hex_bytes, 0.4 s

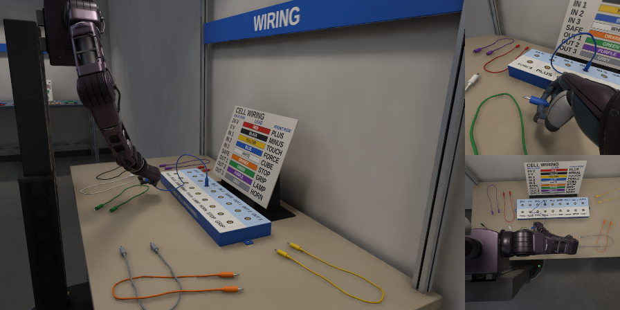R -304 433 1217, -24 86 45, 88 0 47, 1, tips 14 28 90, 15 48 91, 6 37 55, -8 34 50, -18 33 45. Base. Camera 481, 1 25 97, 100 -3 0

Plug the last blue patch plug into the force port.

8A18296E97A374A71BFFF80080080080080080080080D7E47F480C7E57FE80E7F9800800800
